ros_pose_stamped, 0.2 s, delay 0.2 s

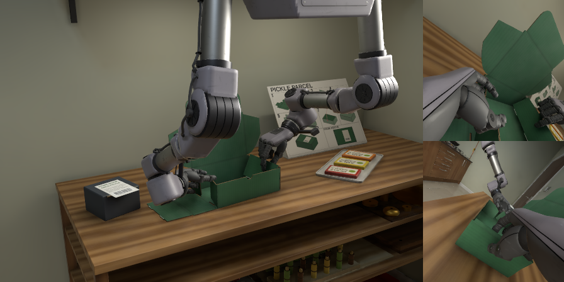R 266 -116 62, 0 30 -95, 3 95 30, 0, tips 15 46 123, 23 74 125, 5 44 67, -12 42 59, -27 38 54. L 284 111 73, -2 -98 -22, -100 0 10, 22, tips 18 -21 124, 23 -72 125, 5 -43 73, -11 -41 65, -27 -38 58. Base. Camera -748 745 525, 81 -52 -27, -54 -84 -3
right_pose: {position: {x: 0.2659, y: -0.1164, z: 0.0619}, orientation: {x: 0.014, y: 0.988, z: 0.154, w: 0.000}}
right_gripper: {position: 0.0000}
right_thumb: {thumb_x: 0.0146, thumb_y: 0.0458, thumb_z: 0.1232}
right_index: {index_x: 0.0229, index_y: 0.0740, index_z: 0.1253}
right_middle: {middle_x: 0.0050, middle_y: 0.0439, middle_z: 0.0672}
right_ring: {ring_x: -0.0116, ring_y: 0.0416, ring_z: 0.0594}
right_little: {little_x: -0.0273, little_y: 0.0385, little_z: 0.0540}
left_pose: {position: {x: 0.2840, y: 0.1106, z: 0.0734}, orientation: {x: 0.574, y: -0.530, z: 0.414, w: 0.467}}
left_gripper: {position: 0.0220}
left_thumb: {thumb_x: 0.0181, thumb_y: -0.0206, thumb_z: 0.1244}
left_index: {index_x: 0.0227, index_y: -0.0720, index_z: 0.1252}
left_middle: {middle_x: 0.0050, middle_y: -0.0433, middle_z: 0.0733}
left_ring: {ring_x: -0.0114, ring_y: -0.0406, ring_z: 0.0650}
left_little: {little_x: -0.0271, little_y: -0.0376, little_z: 0.0584}
base: {forward: 0.0000, left: 0.0000, turn_left: 0.000}

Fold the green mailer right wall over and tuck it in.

right_pose: {position: {x: 0.2659, y: -0.1150, z: 0.0619}, orientation: {x: 0.013, y: 0.988, z: 0.155, w: 0.000}}
right_thumb: {thumb_x: 0.0179, thumb_y: 0.0685, thumb_z: 0.1121}
right_index: {index_x: 0.0209, index_y: 0.0513, index_z: 0.1183}
right_middle: {middle_x: 0.0050, middle_y: 0.0439, middle_z: 0.0658}
right_ring: {ring_x: -0.0116, ring_y: 0.0415, ring_z: 0.0586}
right_little: {little_x: -0.0273, little_y: 0.0395, little_z: 0.0531}
left_pose: {position: {x: 0.2833, y: 0.1114, z: 0.0714}, orientation: {x: 0.575, y: -0.531, z: 0.413, w: 0.467}}
left_gripper: {position: 0.0246}
left_thumb: {thumb_x: 0.0153, thumb_y: -0.0189, thumb_z: 0.1245}
left_index: {index_x: 0.0226, index_y: -0.0739, index_z: 0.1253}
left_middle: {middle_x: 0.0050, middle_y: -0.0433, middle_z: 0.0726}
left_ring: {ring_x: -0.0114, ring_y: -0.0406, ring_z: 0.0647}
left_little: {little_x: -0.0271, little_y: -0.0376, little_z: 0.0576}
